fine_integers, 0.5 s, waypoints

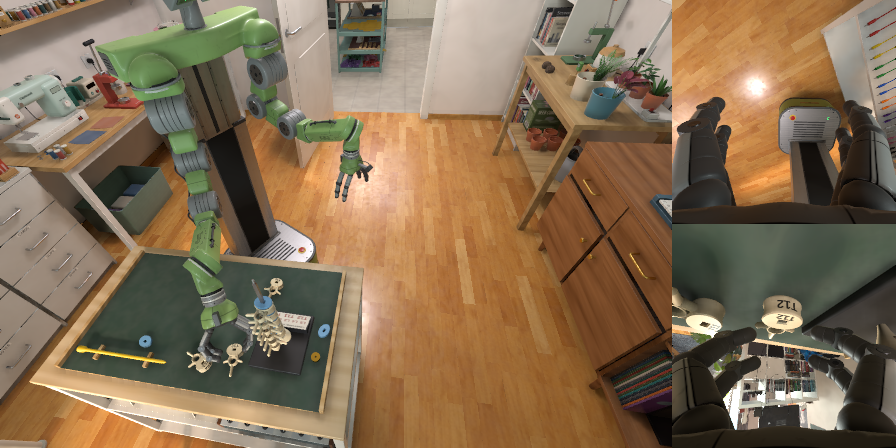R 598 -514 52, 55 -32 -77, 50 86 0, 55, tips 18 -36 136, 18 35 135, -18 35 135, -18 -35 135. L 469 195 94, 0 0 -100, 0 -100 0, 126, tips 18 74 147, 18 -74 147, -18 -74 147, -18 74 147. Base. Camera 1051 -551 877, -47 51 -72, 77 63 -6
59751,-51361,5211,6438,23782,-2340,5507,1834,-3572,13568,1842,3535,13537,-1842,3536,13514,-1842,-3534,13495,46895,19524,9358,-31402,10,16,12610,1842,7400,14658,1842,-7407,14654,-1842,-7407,14654,-1842,7407,14654,0,0,0

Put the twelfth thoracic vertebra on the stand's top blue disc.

59864,-51393,5028,6510,23782,-2326,5534,1834,-3577,13567,1842,3560,13543,-1842,3501,13508,-1842,-3555,13500,46877,19527,9373,-31411,8,10,12610,1842,7400,14657,1842,-7408,14654,-1842,-7408,14654,-1842,7407,14654,-4,-1,0
